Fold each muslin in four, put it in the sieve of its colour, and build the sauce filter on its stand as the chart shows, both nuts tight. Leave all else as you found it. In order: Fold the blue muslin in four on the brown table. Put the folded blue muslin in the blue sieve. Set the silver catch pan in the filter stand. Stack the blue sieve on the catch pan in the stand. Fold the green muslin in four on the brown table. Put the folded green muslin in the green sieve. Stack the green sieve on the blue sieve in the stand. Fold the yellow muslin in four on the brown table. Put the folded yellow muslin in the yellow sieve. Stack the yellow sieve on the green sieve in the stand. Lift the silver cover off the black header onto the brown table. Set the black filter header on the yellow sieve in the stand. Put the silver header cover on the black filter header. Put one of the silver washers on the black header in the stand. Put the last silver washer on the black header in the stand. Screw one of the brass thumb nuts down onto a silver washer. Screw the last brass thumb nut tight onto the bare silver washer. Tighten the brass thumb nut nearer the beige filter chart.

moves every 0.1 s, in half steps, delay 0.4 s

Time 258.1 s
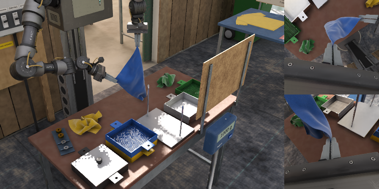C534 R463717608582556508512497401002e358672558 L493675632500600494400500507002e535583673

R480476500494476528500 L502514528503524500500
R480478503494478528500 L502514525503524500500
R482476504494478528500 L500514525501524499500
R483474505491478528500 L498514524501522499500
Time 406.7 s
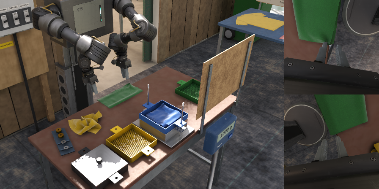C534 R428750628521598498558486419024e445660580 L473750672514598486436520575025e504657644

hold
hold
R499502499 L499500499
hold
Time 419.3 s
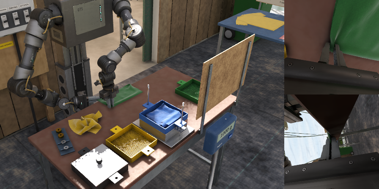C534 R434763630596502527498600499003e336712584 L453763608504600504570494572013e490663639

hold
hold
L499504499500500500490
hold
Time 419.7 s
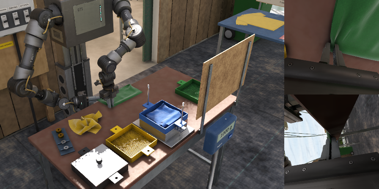C534 R434762630596502527498600499003e336712584 L453763608504600504570494572010e490663639

L500506500
hold
hold
hold
R500496500499500501500 L501500501
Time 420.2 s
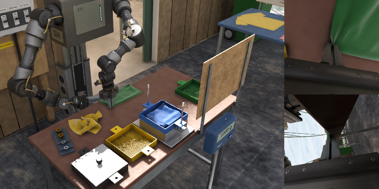C534 R434763630596502527498600499003e336712584 L453763608505600504570494572006e490663638

R500490500496500504500 L501496501501500501500
R503480500493500507500 L504488504
R503474500491500508500e499480470 L506478506504500502500
R503470503491498508500 L507472507
R504468502491498508500 L508470509504500502500
R504466502491500508500 L511470512
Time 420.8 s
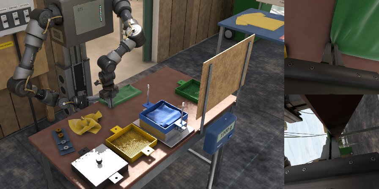C534 R434762630596503527497600498003e336711583 L453762609504600505570494571006e490662638

R504466502489498508500 L512468513504498502500
R508464503487490510500 L517466512504492502500
R514460500484482512500 L521464510506484500500
R518460496481478515500 L529464511506480500500e527466505
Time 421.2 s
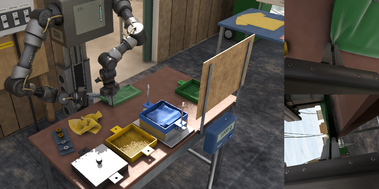C534 R435756631596510527492599492003e335707577 L454757610504600507570493571006e493659639

R521458493481476515500 L537460509504478499500e528452503
R527454491481476515500 L541458508506478500500e530442505
R529452489481476515500 L542458509506478500500e530442508
R531454489481474515500 L541458508506478500500
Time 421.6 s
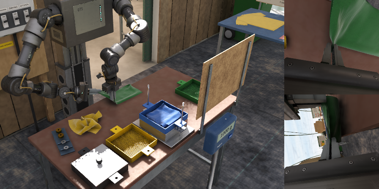C534 R437749631593519531486597483003e335702571 L457751612502600510566491575006e497655640

R530454488480474514500 L541456508503478500500
R527456488479474512500 L538458508503478500500e534464518
R526454489479476512500 L537458509501476501500e534450518
R527456491477474511500 L534458509501476501500
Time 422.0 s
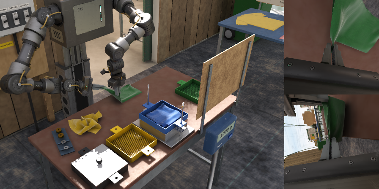C534 R442740629585533542480592468003e341693559 L465743614501599513554488583006e503645641

R526458489479474509500 L534458509501478501500
R527456488479474509500e586424459 L534458509501478501500
R529456486479476509500 L535458508500478500500
R529456486477474511500 L534456506500478500500e531460526
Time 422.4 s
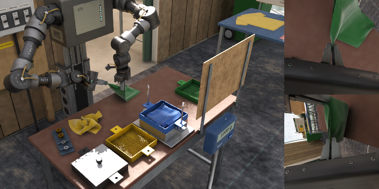C534 R447731627573547550479585452003e352683549 L472734615499599515541487590006e510637644

R527458488477476511500 L532458508501478501500e524450525
R529454486476476509500 L534456506499478501500
R530454485473478506500 L534454506496480501500
R531454487473480506500 L535454505496480501500
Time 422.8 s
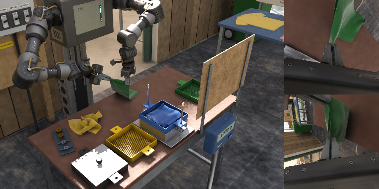C534 R452723624561558553483575436003e368669541 L479726617496599515527487595006e516630649

R533454488472480505500 L535454505496480501500
R534452487473480504500 L534454504496480498500
R533452485473478504500 L532454505496482498500
R533452485473480504500 L532452502494482500500
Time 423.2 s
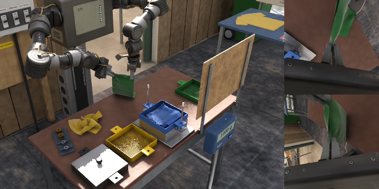C534 R458714621549570552491563423003e386652538 L486717618493599513513488598005e522622655

R531452487472480505500e563406531 L531452501494482500500
R533454485470482504500 L531452501494482500500
R531454484470484501500 L530456502494484500500
R529456484469484499500 L527456499494486500500
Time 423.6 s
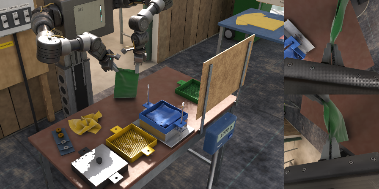C534 R465705618540581544500548412003e400635540 L492708619491599509500491600005e527616662

R529456484468486498500 L526456495494486500500e504458527
R527454482468486498500 L526454495494486497500e498448527
R526456484469486496500 L524456496494486497500e498456524
R521464488475488497500 L520464498496488498500e501474518
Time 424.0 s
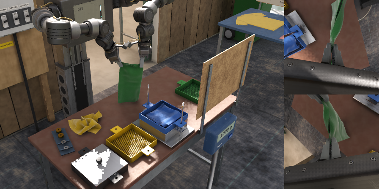C534 R471696615533589532511530405003e411618546 L499699619490599504488495599005e531611668

R516474490482492498500 L516474496496490501500e504484516
R510486493489496500500 L509486497
hold
R499500499
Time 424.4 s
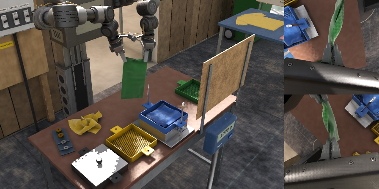C534 R477687612533593515521509403003e418604555 L504690618492600499479499598005e532602674

hold
hold
L500500500
hold
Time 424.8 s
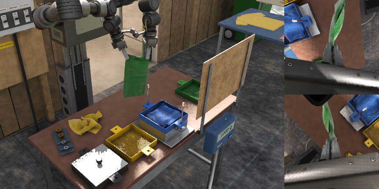C534 R479683611533594508525500403003e421599559 L506687618491600497474500597005e532600676

hold
hold
hold
hold
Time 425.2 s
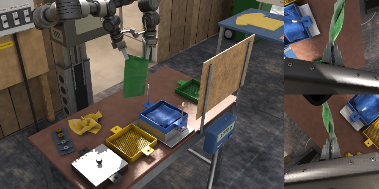C534 R479683611533594508525500403003e421599559 L506686618491600497475500597005e532600676

hold
hold
hold
hold
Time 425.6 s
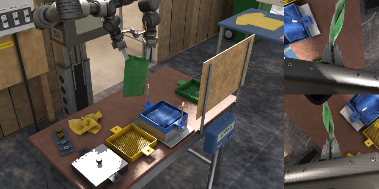C534 R479683611533594508525500403003e421599559 L506687618491600497475500597005e532600676

hold
hold
hold
hold
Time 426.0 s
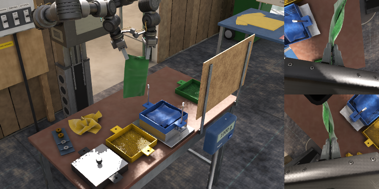C534 R479683611533594508525500403003e421599559 L506687618491600497475500597005e532600676

hold
hold
hold
hold
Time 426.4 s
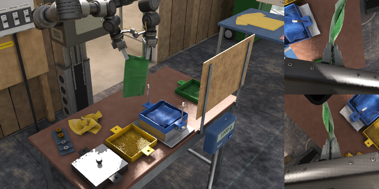C534 R479683611533594508525500403003e421599559 L506687618491600497475500597005e532600676

hold
B502500505
B508500516
B515500531
R506502500 L506502500 B522501546
R508502501501498502500 L510504502 B528501559
R508502504 B532502566
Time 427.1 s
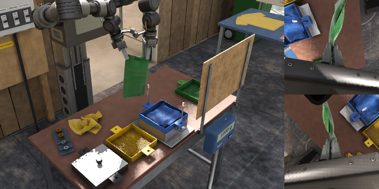C534 R479683611533594508525500403003e421599559 L506686618491600497474500597005e532600676

B535502573
B537503577
R499498503 B537503576
B535502572
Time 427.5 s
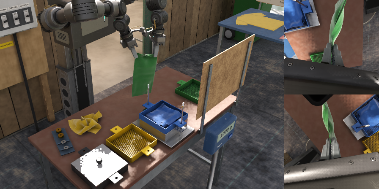C534 R494683615532594512537500407003e443599557 L520686626492600496463500593005e539600687

B531502563
B528502557
B522501545
R496498499 B514501529
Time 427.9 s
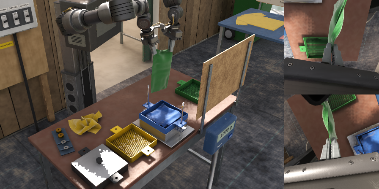C534 R520683629528594519557500418003e483599560 L543686645492600494443500582005e548600708

R495498495 L495496497 B507501515
L494496493501500498500
hold
hold
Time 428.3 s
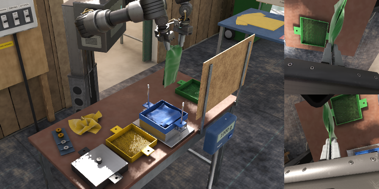C534 R538684642524594523569500428003e512599568 L558687662493600493431500572005e552600725

hold
hold
R500500502
L498500500
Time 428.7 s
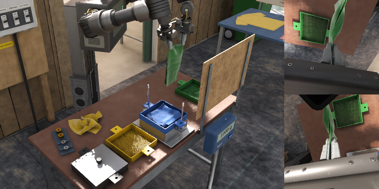C534 R540683644524594524571500430003e516600570 L559686664494600493429501570005e552600727

hold
hold
hold
B500500500
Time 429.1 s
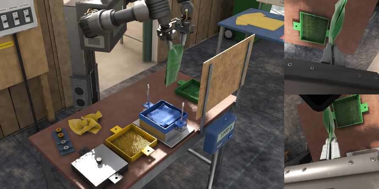C534 R540683644523594524571500430003e516600570 L559687664494600493429501570005e552600727

hold
hold
hold
R507498503 L507498503
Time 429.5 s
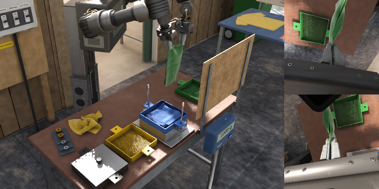C534 R539683644524594524571500430003e516600570 L559686664494600493429501570005e552600727

R517498504 L518496506
R529496510 L529492510
R538496512 L536490512
R538496512 L538492512
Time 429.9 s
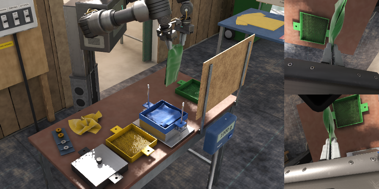C534 R540683644523594524571500430003e516600570 L559687664494600493429501570005e552600727

R537498510 L538494512
R535498508 L535494510500498500500
R535500508 L535496508
R533500509 L535498508
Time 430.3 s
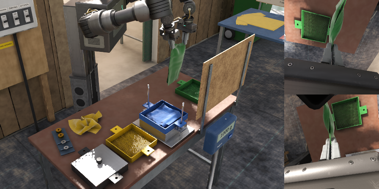C534 R544683646523594524571500430003e517600571 L564685665494600493429501570005e552599728

R533500509 L533500509
R534500506 L532502507
R532502507 L532502505
R530504505501498498500 L532504505
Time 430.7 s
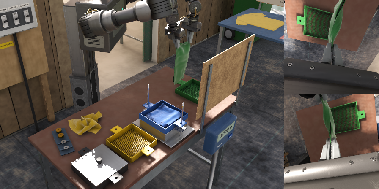C534 R552682647523594524571500430003e519601574 L571684667494600493428500570005e552599728

R528506504 L530502505
R525506502 L524504505
R519506504 L519504502
R513508503e503500512 L513508501
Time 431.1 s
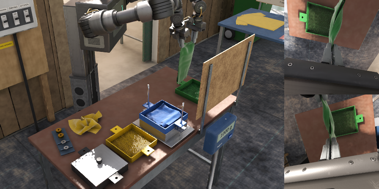C534 R558683649523594524571500430003e520603577 L578684669494600493428500570005e552600726

R506510501 L508508500
R504516499 L504514499
R504522499 L504520499
R504528499 L502530500
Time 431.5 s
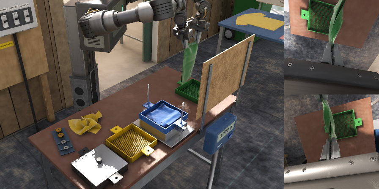C534 R563684650524594525572500430003e521605578 L583685670494600493428500570005e553601725

R504530499 L502532500
R500528500 L500528500
R498520500 L500520500
R498510500 L500512500
